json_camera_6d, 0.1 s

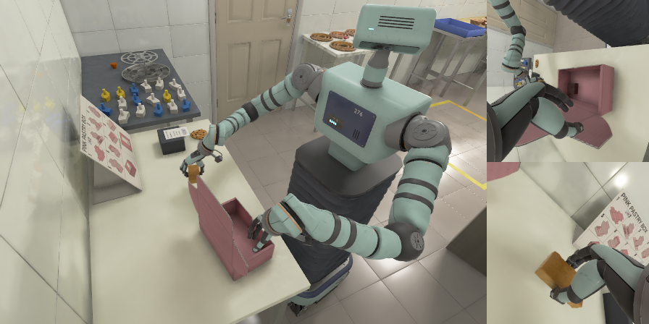R -201 47 1103, -5 74 67, -98 8 -16, 43, tips 12 11 104, 18 66 105, 4 67 105. L 29 215 731, -43 82 38, 11 47 -88, 32, tips 13 -17 104, 18 -62 105, 4 -62 105. Base. Camera 871, 5 -74 -67
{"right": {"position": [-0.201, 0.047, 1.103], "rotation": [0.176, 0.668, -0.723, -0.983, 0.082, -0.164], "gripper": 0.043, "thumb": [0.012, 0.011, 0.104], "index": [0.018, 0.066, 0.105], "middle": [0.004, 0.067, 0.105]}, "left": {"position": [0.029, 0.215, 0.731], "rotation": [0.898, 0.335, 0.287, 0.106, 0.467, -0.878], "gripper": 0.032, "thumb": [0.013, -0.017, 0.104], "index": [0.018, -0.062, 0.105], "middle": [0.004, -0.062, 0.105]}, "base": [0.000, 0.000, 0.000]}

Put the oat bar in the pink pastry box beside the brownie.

{"right": {"position": [-0.181, 0.061, 1.080], "rotation": [0.328, 0.645, -0.691, -0.944, 0.192, -0.269], "gripper": 0.028, "thumb": [0.013, 0.016, 0.104], "index": [0.018, 0.063, 0.105], "middle": [0.004, 0.065, 0.105]}, "left": {"position": [0.029, 0.216, 0.731], "rotation": [0.898, 0.335, 0.286, 0.106, 0.466, -0.878], "gripper": 0.032, "thumb": [0.013, -0.017, 0.104], "index": [0.018, -0.062, 0.105], "middle": [0.004, -0.062, 0.105]}, "base": [0.000, 0.000, 0.000]}
